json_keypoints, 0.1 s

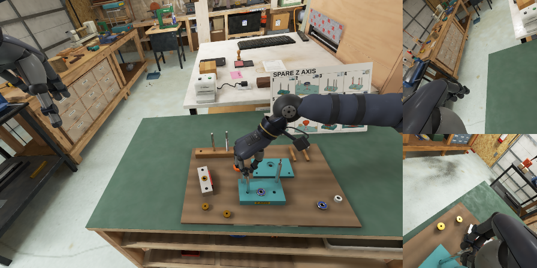R 484 -142 165, 0 0 -100, 28 96 0, 0, tips 15 38 124, 24 55 126, 6 49 125, -10 42 58, -21 41 52. L 584 221 497, 0 0 -100, -100 0 0, 96, tips 15 12 123, 21 -106 124, 4 -106 125, -13 -107 122, -28 -104 102. Base. Camera 188 97 646, 72 -26 -64, -44 -89 -13
{"right": {"points": [483.8, -141.3, 284.7, 480.9, -151.1, 164.7, 486.6, -131.9, 164.7], "thumb": [15.4, 38.1, 124.0], "index": [24.0, 55.1, 125.6], "middle": [5.6, 48.7, 125.1], "ring": [-9.9, 41.9, 57.8], "little": [-21.3, 41.3, 52.5]}, "left": {"points": [583.8, 221.5, 616.9, 525.7, 221.4, 496.9, 641.7, 221.5, 496.9], "thumb": [15.1, 12.0, 123.1], "index": [21.1, -105.7, 124.2], "middle": [4.0, -106.2, 125.3], "ring": [-12.5, -106.9, 121.5], "little": [-28.1, -104.4, 102.2]}, "base": [0.0, 0.0, 0.000]}

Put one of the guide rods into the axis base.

{"right": {"points": [483.9, -141.3, 282.6, 481.1, -151.1, 162.6, 486.8, -131.9, 162.5], "thumb": [17.2, 44.8, 122.1], "index": [23.0, 49.6, 123.5], "middle": [5.6, 48.5, 125.0], "ring": [-10.1, 41.4, 57.9], "little": [-20.3, 40.5, 53.2]}, "left": {"points": [583.7, 221.5, 617.0, 525.6, 221.4, 497.0, 641.6, 221.4, 497.0]}, "base": [0.1, 0.0, 0.000]}
